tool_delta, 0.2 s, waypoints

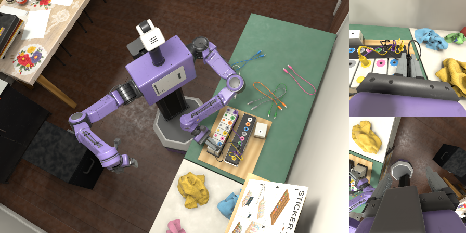R -453 1281 265, 0 100 0, -98 0 -17, 94. L -29 1539 413, 70 39 -60, -65 1 -76, 12. Base. Camera 2490, -15 92 36, 99 17 0

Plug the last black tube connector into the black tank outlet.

R501500501500500500500 L496500502500498500489 B500500500
